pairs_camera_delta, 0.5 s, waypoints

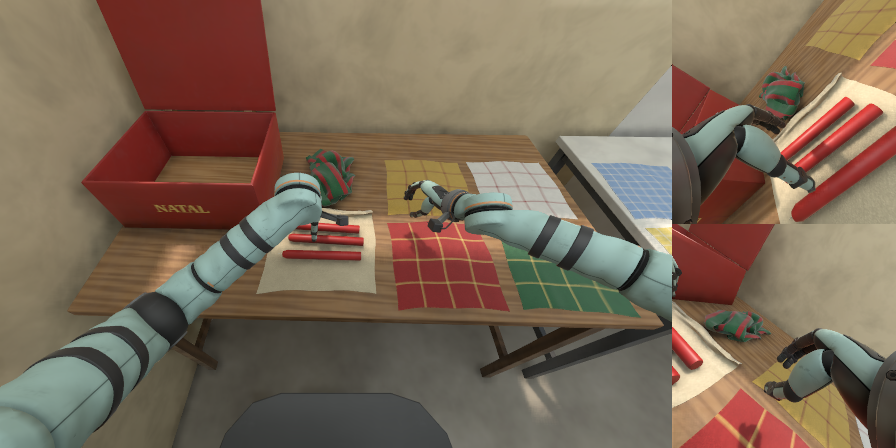R 184 -46 664, -35 35 87, -16 -94 31, 31, tips 13 17 104, 17 62 105, 4 62 105. L -50 -5 653, 0 63 78, -2 78 -63, 77, tips 13 5 105, 18 -84 105, 4 -84 105. Base. Head 0 46. Camera 1397, 0 -63 -78

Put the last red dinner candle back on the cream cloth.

R: position x=+0 y=+0 z=+1 grip=+1 thumb thumb_x=+0 thumb_y=+0 thumb_z=+0 | L: position x=+13 y=+9 z=-8 rotation rx=-0.1 ry=-0.3 rz=-0.3 thumb thumb_x=+0 thumb_y=+0 thumb_z=+0 middle middle_x=+0 middle_y=+0 middle_z=+0 | base forward=+12 left=+17 turn_left=-0.5
